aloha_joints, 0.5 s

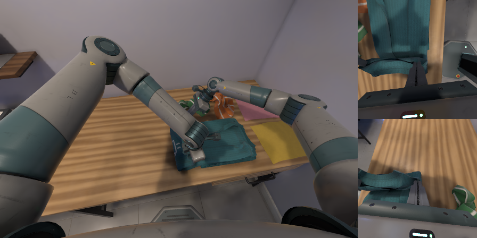R joints 65 31 -84 78 -76 61 -53, 636 -69 937, -13 57 -81, 99 2 -14, 3. L joints 92 -4 -124 117 63 -62 54, 415 -89 938, 17 -6 -98, -96 -24 -15, 3. Torso joints 864. Base. Head -3 52. Camera 133 -10 1582, 61 -3 -79, -5 -100 0
[1.611, -0.067, -2.169, 2.036, 1.099, -1.075, 0.941, 0.02, 1.142, 0.548, -1.461, 1.369, -1.334, 1.069, -0.919, 0.02, 0.864, 0.000, 0.000, 0.000, -0.050, 0.906]

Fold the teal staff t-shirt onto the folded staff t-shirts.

[1.611, -0.060, -2.171, 2.046, 1.090, -1.075, 0.947, 0.01, 1.145, 0.544, -1.464, 1.371, -1.338, 1.069, -0.911, 0.01, 0.864, 0.005, -0.038, -0.001, -0.049, 0.905]
